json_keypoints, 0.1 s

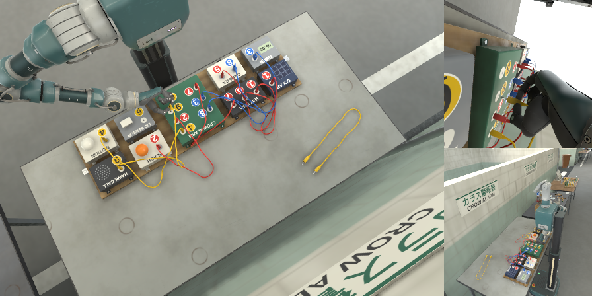R 161 -39 75, 75 44 -49, -51 86 0, 0, tips 17 35 106, 20 55 108, 7 45 63, -10 43 55, -22 42 51. Base. Camera 630 -91 1187, -20 12 -97, 50 86 0
{"arm": {"points": [71.1, -92.2, 134.0, 166.4, -47.7, 75.3, 156.0, -30.0, 75.4], "thumb": [17.4, 34.7, 106.1], "index": [19.6, 55.5, 108.1], "middle": [6.7, 44.8, 62.5], "ring": [-9.9, 43.3, 55.5], "little": [-21.8, 41.7, 50.8]}, "base": [0.0, 0.0, 0.000]}

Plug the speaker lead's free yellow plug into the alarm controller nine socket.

{"arm": {"points": [72.4, -92.0, 128.9, 167.9, -45.4, 72.3, 157.7, -28.2, 72.7], "thumb": [18.4, 43.7, 101.1], "index": [20.6, 47.0, 103.0], "middle": [6.7, 44.9, 63.3], "ring": [-10.0, 43.6, 55.1], "little": [-21.1, 41.4, 51.6]}}
